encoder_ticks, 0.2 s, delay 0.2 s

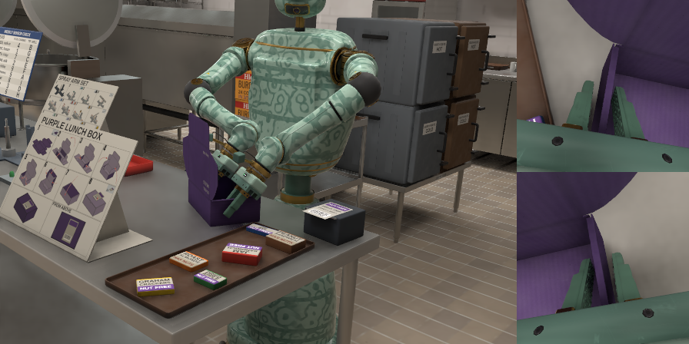R joints 74 -5 -104 76 72 -110 152, 501 30 939, 57 -27 -78, -43 -90 -1, 24. L joints 93 41 -126 90 50 -24 68, 589 218 942, 58 -28 -76, -43 -90 1, 24. Torso joints 417. Base. Camera 1675 1295 1498, -72 -64 -28, -67 74 4
2891,1992,869,2913,2872,798,3774,24,3102,2516,612,3067,2619,1771,2822,24,417,0,0,2048

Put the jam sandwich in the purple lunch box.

2978,2023,930,3073,3087,651,3885,24,3221,2630,633,3219,2888,1625,2636,38,416,0,0,2048
